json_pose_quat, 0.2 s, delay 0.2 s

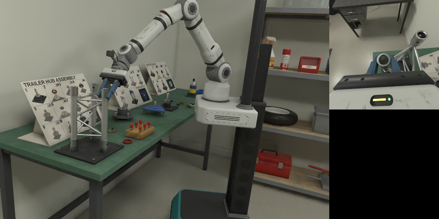R 562 502 254, 25 67 -70, 94 -35 1, 32. Base. Camera 260 1530 490, 6 -97 -26, -99 -8 7
{"arm": {"position": [0.562, 0.502, 0.254], "rotation": [0.219, -0.755, -0.528, -0.321], "gripper": 0.032}, "base": [0.000, 0.000, 0.000]}

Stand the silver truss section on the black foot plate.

{"arm": {"position": [0.562, 0.502, 0.251], "rotation": [0.222, -0.757, -0.527, -0.316], "gripper": 0.056}}
